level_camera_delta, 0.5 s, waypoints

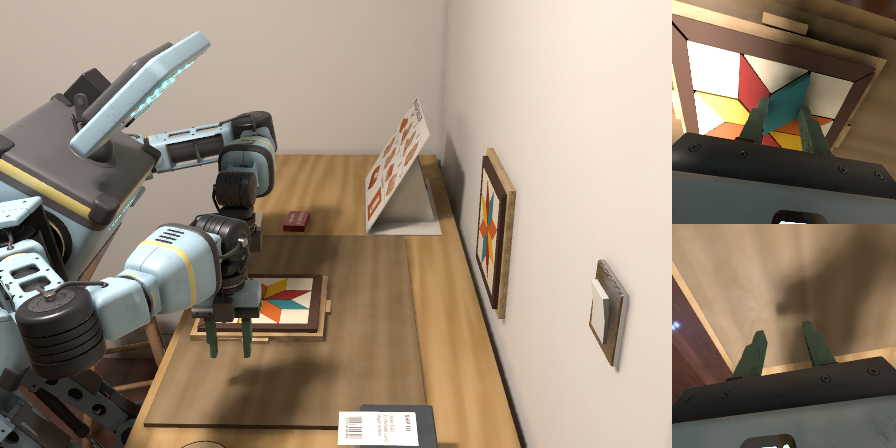R -186 699 1113, 1 100 0, 100 -1 -1, 46. L -202 722 1403, -1 100 0, 3 0 100, 38. Base. Camera 1600, 0 39 92, 100 1 0

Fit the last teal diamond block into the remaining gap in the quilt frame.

R500500501 L499513500500500500490 B500500500
